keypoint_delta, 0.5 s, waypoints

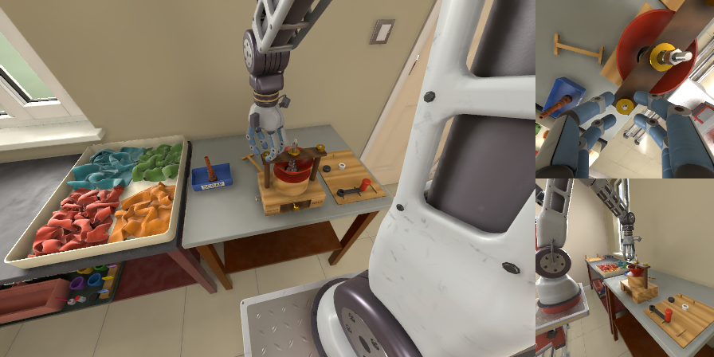R -3 346 435, 0 100 0, 76 0 -65, 27, tips 19 -22 147, 18 21 147, -18 21 147, -18 -21 147. Camera 583, 0 73 68, 100 0 0

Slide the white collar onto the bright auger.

R535437514477500505524500496t500490500i500511500m500511500r500489500
